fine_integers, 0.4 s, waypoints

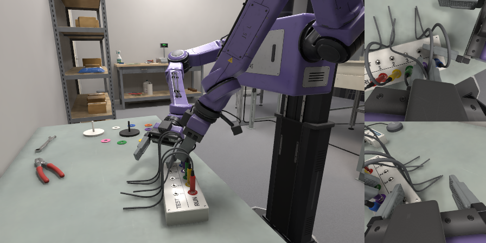R 570 121 56, 64 63 -44, 73 -69 6, 94. L 503 185 85, 37 -26 -89, -59 -81 0, 11. Camera 700 717 344, -33 -90 -28, -94 35 -1
57050,12122,5563,-21728,-9883,-14039,9351,50336,18534,8452,27837,-9065,6665,1149

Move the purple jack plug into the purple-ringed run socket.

57290,12025,3793,-22110,-10445,-13953,9400,50733,18728,6632,27825,-9035,6503,0
